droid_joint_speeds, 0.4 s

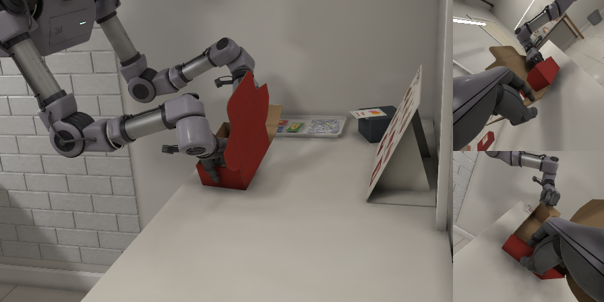R joints 18 0 89 55 -98 -75, 489 -96 40, 1 31 -95, 5 95 31, 0, tips 16 33 124, 21 50 124, 5 46 63, -12 43 56, -28 40 51. L joints 11 12 105 67 -84 -68, 505 153 101, 26 -35 -90, -16 90 -40, 6, tips 16 -30 124, 21 -57 125, 5 -44 71, -11 -41 63, -27 -38 57. Torso joints 477. Base. Camera 931 -1390 588, -29 90 -34, 96 28 -8

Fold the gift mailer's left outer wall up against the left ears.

[0.00, 0.00, 0.00, 0.00, 0.00, 0.00, 1.00, 0.000, 0.000, 0.000, 0.000, 0.000, 0.000, 0.000, 0.000, 0.000, 0.000, 0.000, 0.000, 0.000, 0.000, 0.000, -0.01, 0.02, 0.01, 0.02, 0.02, -0.01, 0.94, 0.000, 0.000, 0.000, 0.000, 0.000, 0.000, 0.000, 0.000, 0.003, 0.000, 0.001, 0.003, 0.000, 0.000, 0.000, 0.000, 0.000, 0.000, 0.000]
